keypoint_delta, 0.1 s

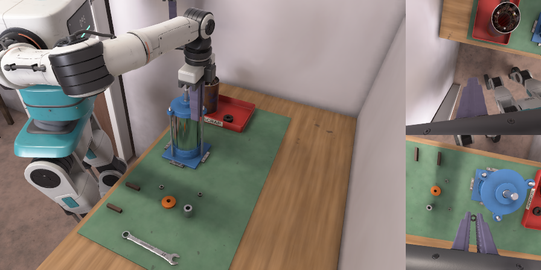R -5 505 678, 0 100 0, 40 0 92, 12. L -104 435 1140, 0 100 0, -9 0 -100, 0. Base. Camera 737, 2 65 76, 100 -2 0

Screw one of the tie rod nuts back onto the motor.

R509474527508499510493499490 L500500500 B500500500
